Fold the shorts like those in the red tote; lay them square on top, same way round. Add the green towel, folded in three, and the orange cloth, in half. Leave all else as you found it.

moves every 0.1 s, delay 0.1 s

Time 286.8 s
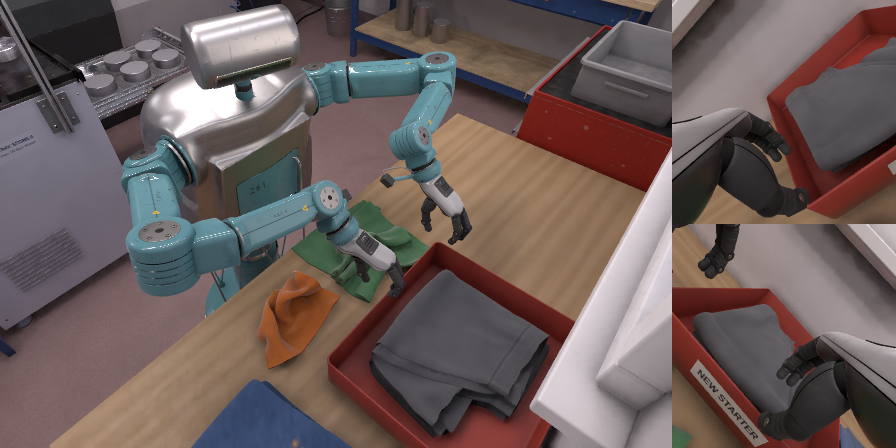C548 R521680373511599493584487448044t515519624i521577625m504579625e437623346 L559679406504600495421506561045t516481624i521422625m504420625e564631493

R494510526t500502500i500496500m500496500 L502506518503491503500t500498500m500501500
R495511523500499500500t500504500i500497500m500497500 L501509514503492503500t500490498i500507499m500504499
R496513522499499499500t500508499i500494500m500496500 L500512513502494503500t500499500i500502500m500504500
R496516520t500499500i500499500m500497500e515505508 L499517511501494502500t500496500i500503500m500502500e500504504
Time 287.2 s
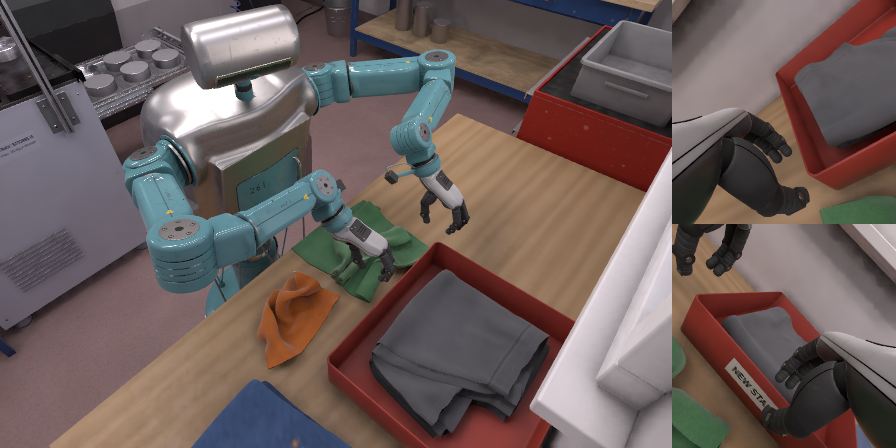C548 R518684385512599493585486449036t516523624i521573625m504575625e442625348 L560682414499600499414500551040t515479624i521425625m504422625e564632497

R496519519499499499500t500503500i500497500 L499522510501494502500t500504501i500499501m500501501e500506501
R496521517t499495501i500502500 L499526509501494502500t500501500e501510501
R497524516500499499500t500501500i500498500 L500530508501494502500t500495500i500504500m500502500e501514500
R498525513t500509498i500493499m500497499 L499533506501494502500t500501500i500501500m500501500e501515497
